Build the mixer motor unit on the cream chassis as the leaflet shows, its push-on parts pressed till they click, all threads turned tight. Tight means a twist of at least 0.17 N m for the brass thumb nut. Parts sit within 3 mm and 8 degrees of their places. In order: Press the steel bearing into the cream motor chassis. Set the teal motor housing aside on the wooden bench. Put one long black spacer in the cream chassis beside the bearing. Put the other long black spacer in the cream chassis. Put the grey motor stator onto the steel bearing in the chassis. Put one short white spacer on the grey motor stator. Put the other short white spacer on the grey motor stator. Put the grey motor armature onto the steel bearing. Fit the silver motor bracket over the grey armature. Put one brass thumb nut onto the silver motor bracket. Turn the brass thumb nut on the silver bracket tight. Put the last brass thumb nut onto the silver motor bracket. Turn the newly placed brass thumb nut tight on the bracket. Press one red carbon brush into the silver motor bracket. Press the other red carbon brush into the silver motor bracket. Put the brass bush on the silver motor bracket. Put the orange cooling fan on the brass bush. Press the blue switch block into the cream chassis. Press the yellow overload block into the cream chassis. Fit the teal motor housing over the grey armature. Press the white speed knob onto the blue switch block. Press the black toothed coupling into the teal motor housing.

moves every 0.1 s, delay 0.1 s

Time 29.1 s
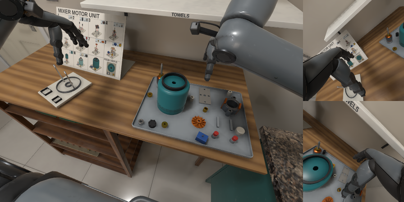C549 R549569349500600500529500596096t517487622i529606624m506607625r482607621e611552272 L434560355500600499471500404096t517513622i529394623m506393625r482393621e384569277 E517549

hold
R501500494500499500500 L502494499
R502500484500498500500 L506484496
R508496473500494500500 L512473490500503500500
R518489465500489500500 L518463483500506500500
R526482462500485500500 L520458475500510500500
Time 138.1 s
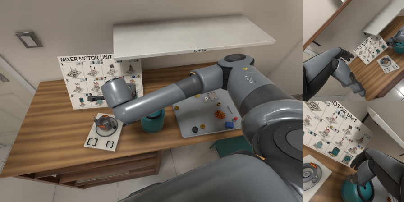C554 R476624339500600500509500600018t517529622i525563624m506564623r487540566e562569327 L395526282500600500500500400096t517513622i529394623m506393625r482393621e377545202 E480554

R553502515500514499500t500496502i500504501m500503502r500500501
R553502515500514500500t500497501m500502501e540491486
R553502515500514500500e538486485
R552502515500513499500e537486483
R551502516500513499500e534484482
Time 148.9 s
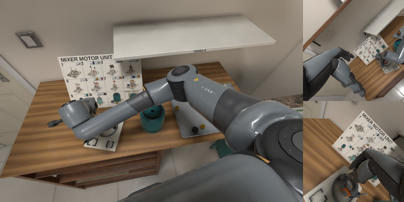C554 R430639331499600504475495597008t516534623i524558625m506559625r486543556e526576322 L395527282500600500500500400096t517513622i529394623m506393625r482393621e377546202 E480554

hold
R501500500
hold
R500501500
R500508500
R500515500
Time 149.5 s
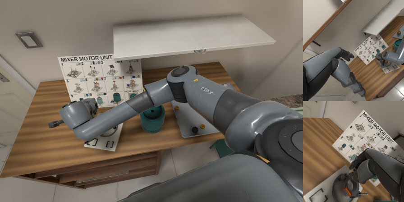C554 R430640331499600504475495597008t516534623i524558625m506559625r486543556e526576321 L395527282500600500500500400096t517513622i529394623m506393625r482393621e377546202 E480554

R500517500t503520493m500489495e498505497
R500516500e498504497
R500513500e498505497
R500509499e499503498
R501504499
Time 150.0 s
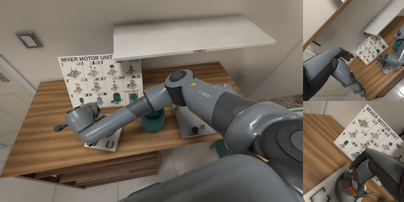C554 R430648331499600504475496597008t516534623i524558625m506559625r486543556e525579320 L395527282500600500500500400096t517513622i529394623m506393625r482393621e377546202 E480554

R500501500
R500501500
hold
Rt502516495i499492497m500491496
Rt501505499i500497499m500497499
Rt500499500i500501500m500501500
Rt500499500i500501500
Rt500498500i500502500m500502500
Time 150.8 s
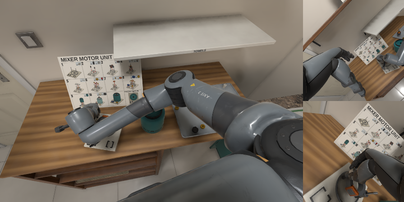C554 R430649331499600504475495597010t516533624i525559625m506560625r486543556e525579320 L395527282500600500500500400096t517513622i529394623m506393625r482393621e377546202 E480554

Rt500498500i500502500m500502500
Rt500495500i501507500m500506500r500499502
Rm500506500r500499505
Rt501497500r500499505
Ri500501500m500501500r500499505
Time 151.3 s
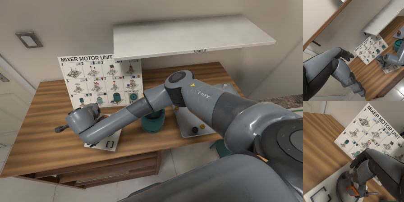C554 R430649330499600504475496597021t516528624i525565625m506565625r487542558e525579320 L395527282500600499500499400096t517513622i529394623m506393625r482393621e377546202 E480554

Rr500499505
Rr500499505
hold
hold
R500490500
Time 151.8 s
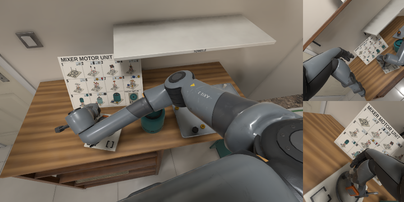C554 R430649330499600504475496597023t517527624i525566625m506567625r487540566e525579320 L395527282500600500500500400096t517513622i529394623m506393625r482393621e377546202 E480554

R502478500
R507466502
R515459504499501500500e517482514
R527458507499502501500e527481516
R537461509499504501500e536485514
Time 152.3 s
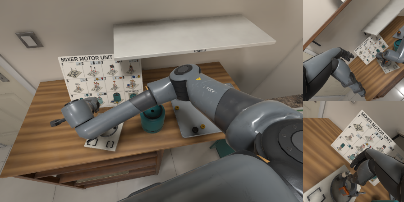C554 R433636331498600504475496597023t517527624i525566625m506567625r487540567e529574324 L395527282500600500500500400096t517513622i529394623m506393625r482393621e377546202 E480554

R545468511499507501500e541488511
R549476512499509501500e545489508
R553485513499510500500e547492504
R554491514499512500500e546494500
R555498514499514500500
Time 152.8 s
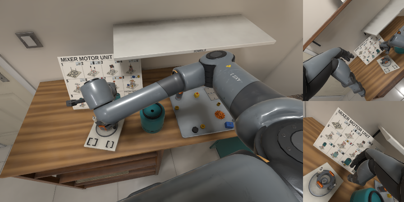C554 R457620338496600503488496599023t517527624i525566625m506567625r487540567e552568329 L395526282500600500500500400096t517513622i529394623m506393625r482393621e377546202 E480554

R556503514499514500500
R556506514499515500500
R555507514500515501500e543495487
R555508514500516501500e540490486
R554509515500516500500
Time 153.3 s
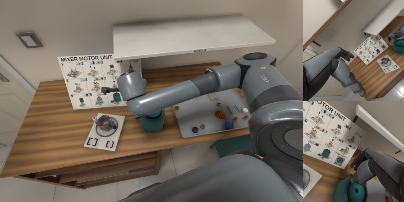C554 R486621346495600503514498599023t517527624i525566625m506567625r487540567e576566324 L395526282500600500500500400096t517513622i529394623m506393625r482393621e377546202 E480554

R553510515500516500500
R553511515500516500500
R554512515500517501500
R553513515500517501500e527487481
R553514515500517500500e522486483
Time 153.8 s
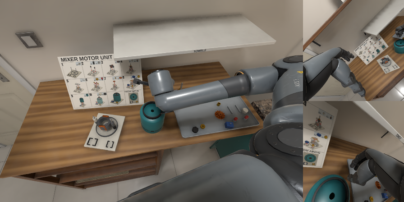C554 R518627355494600505546498589023t517527624i525566625m506567625r487540567e598560312 L395527282500600500500500400096t517513622i529394623m506393625r482393621e377546202 E480554

R552514515500517500500e520488483
R552515515501518501500e517489484
R552517515501518501500
R552518515500518500500
R551519515500518500500
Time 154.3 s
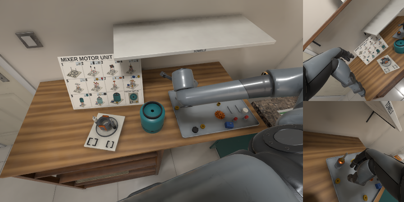C554 R543635363495600507570499572023t517527624i525566625m506567625r487540567e606555306 L395527282500600500500500400096t517513622i529394623m506393625r482393621e377546202 E480554

R550520515501518501500
R550521514501518501500
R550521514501518500500
R550521516501518500500e499503501
R549519519501516500500
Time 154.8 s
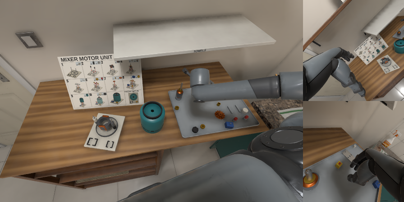C554 R570646371496600509590500544023t517527624i525566625m506567625r487540567e609555301 L395527282500600500500500400096t517513622i529394623m506393625r482393621e377546202 E480554

R548517522502513500500
R547515525501510500500
R547512528501508500500
R546509531502507500500
R544507533502505500500
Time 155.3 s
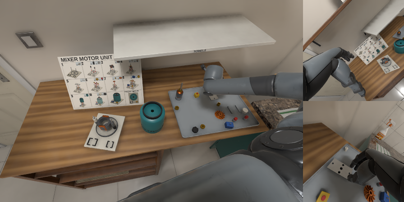C554 R596655384497599511597500523023t517527624i525566625m506567625r487540567e607560303 L395527282500600500500500400096t517513622i529394623m506393625r482393621e377546202 E480554

R541505534501503500500
R537503532501502500500e483515514
R528502525e484511513
R518500517501500500500
R508499509
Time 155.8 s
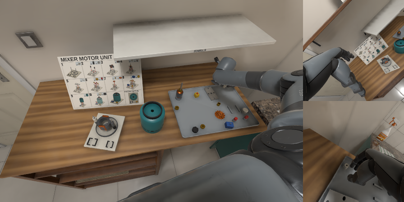C554 R617658400497599512599501516023t517527624i525566625m506567625r487540567e600567309 L395526282500600500500500400096t517513622i529394623m506393625r482393621e377546202 E480554

hold
hold
hold
hold
hold
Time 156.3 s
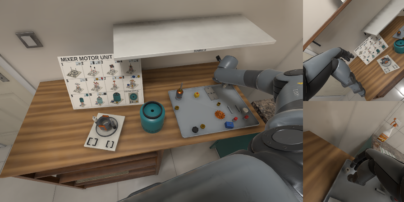C554 R619658402497599513599501516023t517527624i525566625m506567625r487540567e598568310 L395526282500600500500500400096t517513622i529394623m506393625r482393621e377545202 E480554

hold
R504506505
R507512510
R505515510
R503515506
R501515502501500499500
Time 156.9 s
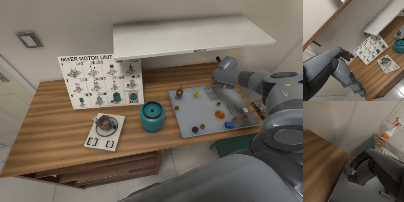C554 R621662406497599513599501516023t517527624i525566625m506567625r487540567e592574313 L395526282500600500500500400096t517513622i529394623m506393625r482393621e377545202 E480554

R501513500
hold
R500502500
hold
Rt500503500i500496500m500496500
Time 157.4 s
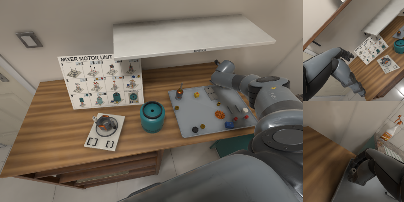C554 R622667406498599514599500516023t517527624i525566625m506567625r487540567e587579314 L395526282500600500500500400096t517513622i529394623m506393625r482393621e377545202 E480554

Rt500505500i499493500m500494500
Rt500505500
Rt500505500i499493500m500494500
Rt500505500i499493500m500494500
Rt500501499i500497499m500498499
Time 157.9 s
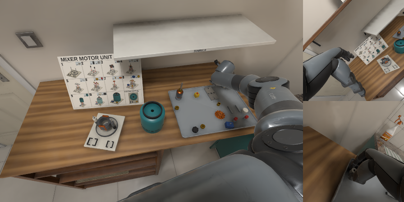C554 R622667406498599514599500516012t517531624i525560625m506561625r487540567e587579314 L395526282500600500500500400096t517513622i529394623m506393625r482393621e377545202 E480554

Rt501509497i500495497m500496497r500500499
Rt502517494i499492496m500493496r500500497
Rt502523492i499490496m500491496
Rm500491496r500500497
Rt502520493r500500497
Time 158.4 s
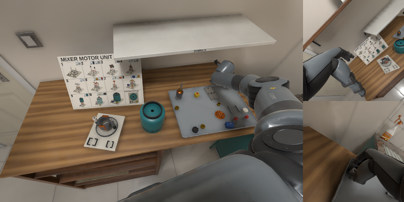C554 R622667406498599514599500516008t517533623i524557624m506559624r487540564e587579314 L395526282500600499500499400096t517513622i529394623m506393625r482393621e377545202 E480554

Rm500490495r500500497
Rr500500497
R500498500
R497492498500499500500t503519493r500501497
R492486494500497500500
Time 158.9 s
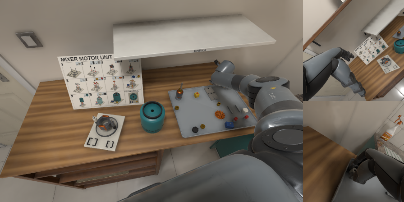C554 R622667406498599514599500516008t516534623i524557625m506559624r487540560e587578314 L395526282500600499500499400096t517513622i529394623m506393625r482393621e377545202 E480554

R479483487500492500500
R467483480500487500500r500501498e536475478
R459484475500483500500
R456484474500481500500
R454486474500481501500
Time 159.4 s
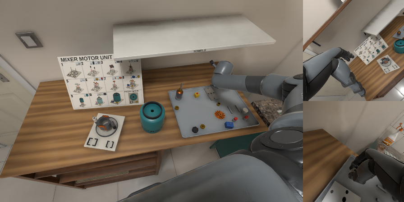C554 R609659398497599514594499533008t517534623i524557625m506559624r487542557e603567305 L395526282500600499500499400096t517513622i529394623m506393625r482393621e376546202 E480554

R454488474499481501500
R454488474499481500500
R454488475500480500500
R453487476500480501500e506484494
R452486477499481501500e504485495
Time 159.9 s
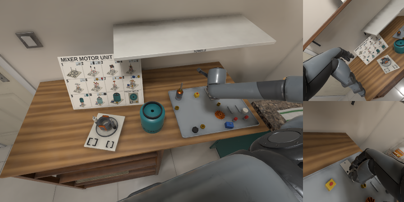C554 R584651384493599512577498564008t517534623i524557625m506559624r487542556e612556298 L395527282500600499500499400096t517513622i529394623m506393625r482393621e377546202 E480554

R452485478499481501500e503489496
R452485480500481500500e501491499
R451485481500481500500e500496500
R451483482500482500500e499497501
R451483483500482501500
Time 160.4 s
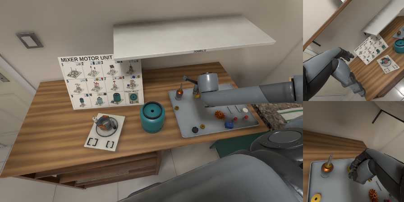C554 R559643373489599509550498587008t517534623i524557625m506559624r487542556e613551296 L395527282500600499500499400096t517513622i529394623m506393625r482393621e377546202 E480554

R451482485500482501500
R451482486500482500500
R450481487500482500500
R449482486500482501500
R450482485500483501500
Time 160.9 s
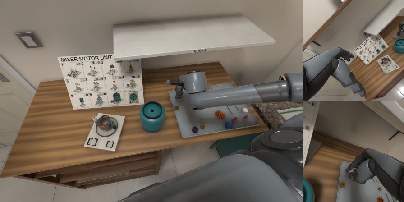C554 R532633364487599505518497598008t517534623i524557625m506559624r487542556e610553300 L395526282500600500500500400096t517513622i529394623m506393625r482393621e377546202 E480554

R451483484500483500500e487507516
R451484483500482500500e484507518
R451485482500481501500e483509517
R450486481500481501500e481510518
R451486480500482501500e478510519
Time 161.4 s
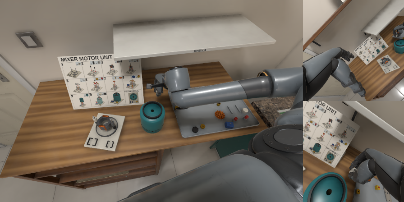C554 R505624354485599501485497599008t517534623i524557625m506559624r487542556e603557308 L396526282500600499500499400096t517513622i529394623m506393625r482393621e377546202 E480554

R451487480500481500500e476508520
R451488479500481500500e473508520
R451490478500481501500e471508519
R452493477500481501500e468508518
R452498476501481501500e465509517
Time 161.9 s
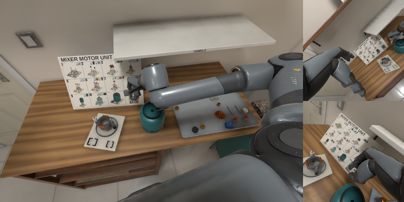C554 R479618343485599496452497588008t517534623i524557625m506559624r487542556e589562319 L396527282500600500500500400096t517513622i529394623m506393625r482393621e377546202 E480554

R453507477501482501500
R456517478500484501500
R465528482500487501500
R475536487500491501500
R487533493500495501500
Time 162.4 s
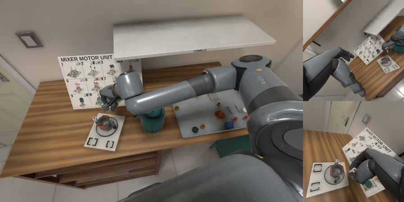C554 R455624331487599492427496568008t517534623i524557625m506559624r487542556e571570325 L396526282500600499500499400096t517513622i529394623m506393625r482393621e377546202 E480554

R495524497
R500513499
R501505499
hold
hold
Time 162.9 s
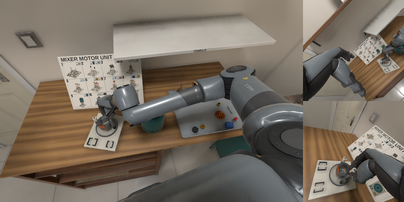C554 R451635328486599492424495565008t517534623i524557625m506559624r487542556e567577324 L395526282500600500500500400096t517513622i529394623m506393625r482393621e377546202 E480554

hold
hold
hold
R501504500501500500500e499498501
R501508499e498501500
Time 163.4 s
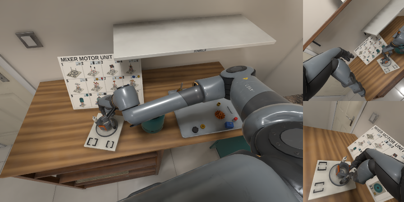C554 R451635328486599492424495565008t517534623i524557625m506559624r487542556e567577324 L395526282500600499500499400096t517513622i529394623m506393625r482393621e377546202 E480554

R500508499
R500506499
R500505499
R500506499
hold
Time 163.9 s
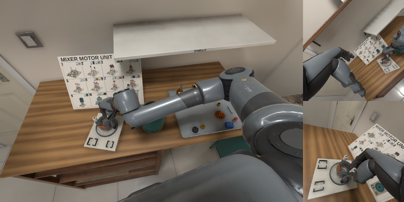C554 R451638328486599493424494565008t517534623i524557625m506559624r487542556e567578323 L395526282500600499500499400096t517513622i529394623m506393625r482393621e377546202 E480554

hold
hold
R500507500
R501515500
R501518500
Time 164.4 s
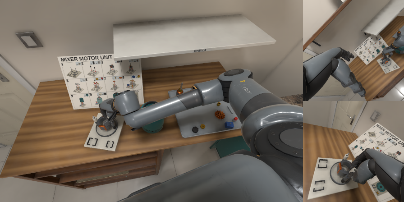C554 R451641328486599492424495565008t517534623i524557625m506559624r487542556e567579323 L395526282500600500500500400096t517513622i529394623m506393625r482393621e377546202 E480554

R500517500
R500513500
R500509500
hold
R501502500
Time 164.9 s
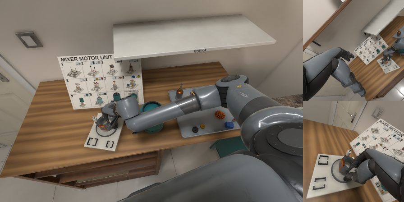C554 R451648328486599492424495565008t517534623i524557625m506559624r487542556e566584321 L395526282500600500500500400096t517513622i529394623m506393625r482393621e377546202 E480554

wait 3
R500500500
Rt500510497i500495498m500495498
Rt500501500i500499500m500499500
Rt500499500i500501500m500501500
Rt500499500i500502500m500502500
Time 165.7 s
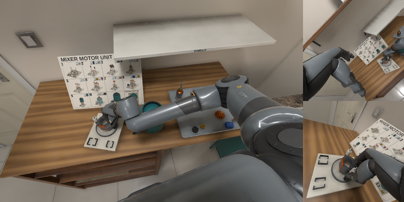C554 R452648328486599493424494565009t517533623i524558625m506560625r487542556e566584321 L395526282500600500500500400096t517513622i529394623m506393625r482393621e377546202 E480554

Rt500498500i500502500m500502500
Rt500498500i500503500m500503500
Rt500495500i501507500m500505500r500499504
Rr500498506
Rt500498500r500499508
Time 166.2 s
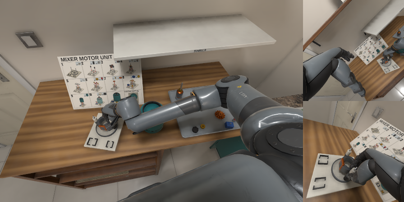C554 R452648328486599493424495565017t517530623i525562625m506564625r487542557e566584320 L395526282500600500500500400096t517513622i529394623m506393625r482393621e377546202 E480554

Ri500501500
Rr500500504
hold
hold
R500490500r500500501
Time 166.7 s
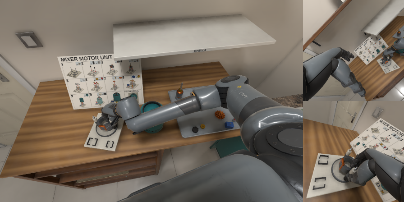C554 R451648328486599493424494565022t517527623i525566625m506566625r487540566e566584320 L395526282500600500500500400096t517513622i529394623m506393625r482393621e377546202 E480554

R501478500t500498500i500502500m500502500
R504465500501501499500e505479509
R509457501501502498500e508473510
R521457508501507498500e516473506
R533465515500512498500
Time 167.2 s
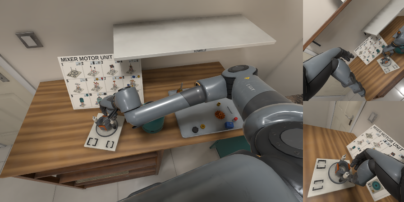C554 R454633329487599494426495567026t517526623i525568625m506568625r487540567e568576324 L396527282500600499500499400096t517513622i529394623m506393625r482393621e377546202 E480554

R540477522500516498500
R544489527500518498500
R547496528500519498500
R549499527501519497500e530487487
R550500525501518497500e530483486
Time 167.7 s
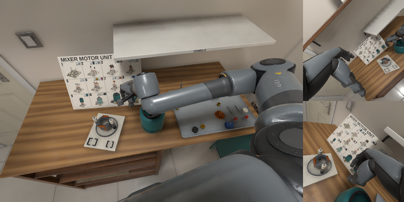C554 R477624342489599498450496587026t517525623i525568625m506568625r487540567e584568320 L395526282500600500500500400096t517513622i529394623m506393625r482393621e377546202 E480554

R550501522500517498500e529483484
R551501520500517498500e528485482
R553502519500516498500e527484480
R553502519500516498500e523481481
R552503520500517498500
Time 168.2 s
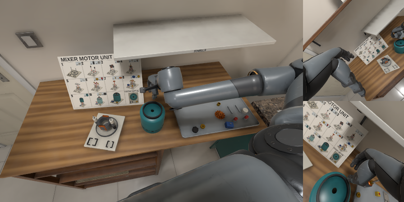C554 R505625354493600501479497598026t517525623i525568625m506568625r487540567e600559311 L395526282500600500500500400096t517513622i529394623m506393625r482393621e377546202 E480554

R550502522500518498500
R549502524499518498500
R546501526499518498500
R543501527499519498500
R539502527499519498500
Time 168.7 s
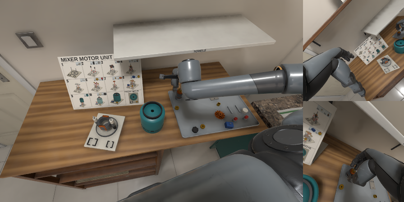C554 R531626367496600502513499599026t517525623i525568625m506568625r487540567e608551303 L395527282500600500500500400096t517513622i529394623m506393625r482393621e377546202 E480554

R533503526499517498500e498498503
R523507521499512498500
R512509514499507498500
R505507507
R501502502500501499500
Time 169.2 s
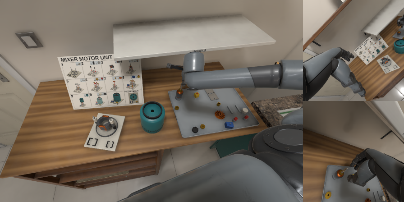C554 R544629378499600500535501594026t517525623i525568625m506568625r487540567e607551304 L395527282500600500500500400096t517513622i529394623m506393625r482393621e377546202 E480554

hold
hold
hold
hold
R498505506
R495511511
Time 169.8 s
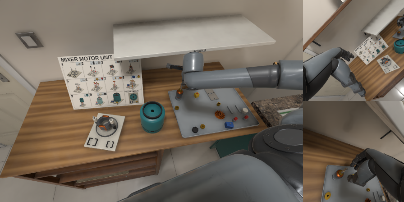C554 R544629378500600500535500593026t517525623i525568625m506568625r487540567e607552305 L395527282500600500500500400096t517513622i529394623m506393625r482393621e377546202 E480554

R495514511
R497514508
R499514504
R500514500
R501514499
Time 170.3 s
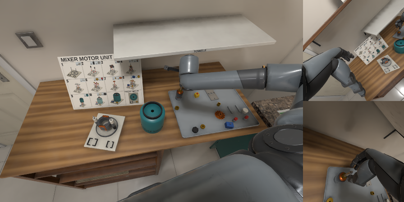C554 R542636382500600500535500593026t517525623i525568625m506568625r487540567e604557308 L396527282500600499500499400096t517513622i529394623m506393625r482393621e377546202 E480554

R500515500
R500515500
R500515500
R500515500
R500514500
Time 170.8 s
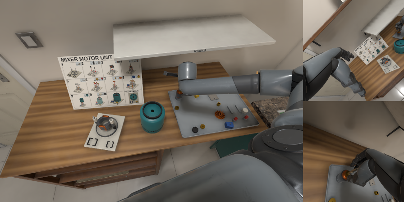C554 R542644382500600500536500593026t517525623i525568625m506568625r487540567e602562308 L395527282500600500500500400096t517513622i529394623m506393625r482393621e377546202 E480554

R500513500e497504502
R500512499
hold
R501502500
hold
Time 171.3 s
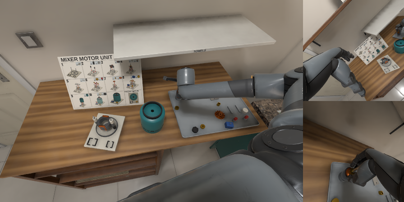C554 R542650382500600500535500593026t517525623i525568625m506568625r487540567e601564309 L395527282500600500500500400096t517513622i529394623m506393625r482393621e377546202 E480554

Rt500505500i499494500m500494500
hold
Rt500505500i499494500m500494500
Rt500504500i499494500m500494500
Rt500499500i500499500m500494500
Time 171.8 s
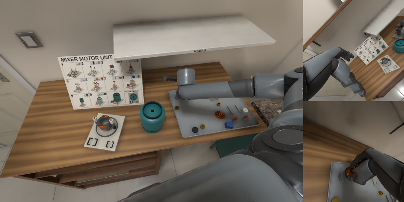C554 R542650382500600500536500593017t517529624i525563625m506562625r487540567e601564309 L395527282500600500500500400096t517513622i529394623m506393625r482393621e377546202 E480554

Rt500501499i500497499m500499499
Rt502514496i499493497m500495497r500500499
Rt503526492i499488496m500491495r500500497
Rt503525492i499488496
Rm500490496r500500497
